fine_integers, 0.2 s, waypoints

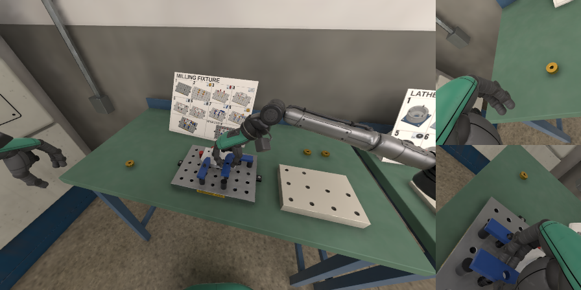R 455 -42 106, -1 -1 -100, 26 97 -2, 20, tips 15 28 124, 24 63 125, 6 63 125, -10 43 56, -22 41 51. L 378 421 170, 0 0 -100, -98 -18 0, 50, tips 15 -15 125, 23 -79 126, 6 -79 125, -10 -40 66, -21 -39 60. Base. Head -2 35. Camera 131 -2 471, 75 -2 -66, -3 -100 0
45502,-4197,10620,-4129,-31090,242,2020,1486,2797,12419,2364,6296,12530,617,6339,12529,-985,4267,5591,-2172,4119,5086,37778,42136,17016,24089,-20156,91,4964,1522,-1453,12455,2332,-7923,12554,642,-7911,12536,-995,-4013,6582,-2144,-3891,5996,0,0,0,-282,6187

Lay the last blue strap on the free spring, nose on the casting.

45418,-4173,10087,-4017,-31090,89,570,1747,5592,11419,2150,4827,12025,553,5053,11990,-997,4292,5581,-2100,4040,5154,37751,42071,17059,24093,-20159,94,4957,1525,-1441,12455,2331,-7940,12555,635,-7991,12584,-999,-4024,6593,-2118,-3889,6000,4,0,1,-277,6187
